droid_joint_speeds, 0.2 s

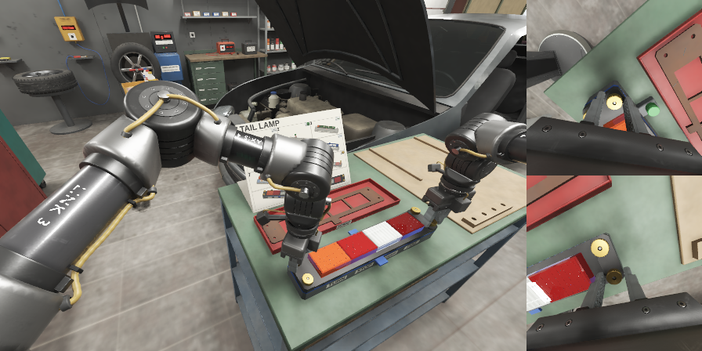R joints 105 30 -131 56 -69 29 -85, 643 -430 65, 0 0 -100, 36 -93 0, 34. L joints 105 -6 -108 94 -69 14 81, 465 -32 64, 0 0 -100, 95 -32 0, 34. Torso joints 765. Base. Camera 137 11 556, 80 10 -59, 12 -99 0

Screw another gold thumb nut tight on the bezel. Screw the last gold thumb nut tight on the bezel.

[0.05, 0.00, -0.10, 0.07, 0.10, 0.04, -2.02, 0.69, -0.03, 0.02, 0.04, 0.00, -0.05, -0.03, 2.07, 0.69, 0.001, 0.000, 0.000, 0.00]
